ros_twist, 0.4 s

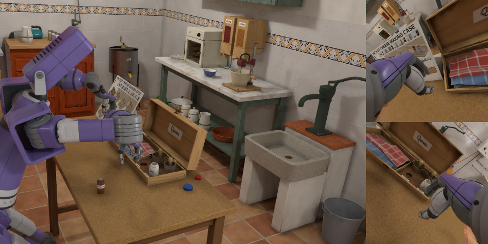R 442 -92 130, -1 0 -100, 99 15 -1, 52, tips 15 13 124, 23 80 125, 7 81 125, -10 41 66. L 520 393 170, 0 0 -100, -92 -40 0, 36, tips 15 -21 124, 21 -72 126, 4 -72 126, -12 -73 121. Base. Camera -131 -1449 877, 49 80 -35, 87 -49 8

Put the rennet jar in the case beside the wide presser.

right_twist: {linear: {x: 0.000, y: 0.000, z: 0.000}, angular: {x: 0.00, y: 0.00, z: 0.00}}
right_gripper: {position: 0.052}
right_thumb: {thumb_x: 0.000, thumb_y: 0.000, thumb_z: 0.000}
right_index: {index_x: 0.000, index_y: 0.000, index_z: 0.000}
right_middle: {middle_x: 0.000, middle_y: 0.000, middle_z: 0.000}
right_ring: {ring_x: 0.000, ring_y: 0.000, ring_z: 0.000}
left_twist: {linear: {x: 0.000, y: 0.000, z: 0.000}, angular: {x: 0.00, y: 0.00, z: 0.00}}
left_gripper: {position: 0.036}
left_thumb: {thumb_x: 0.000, thumb_y: 0.000, thumb_z: 0.000}
left_index: {index_x: 0.000, index_y: 0.000, index_z: 0.000}
left_middle: {middle_x: 0.000, middle_y: 0.000, middle_z: 0.000}
left_ring: {ring_x: 0.000, ring_y: 0.000, ring_z: 0.000}
cmd_vel: {linear: {x: -0.218, y: -0.004}, angular: {z: 0.009}}
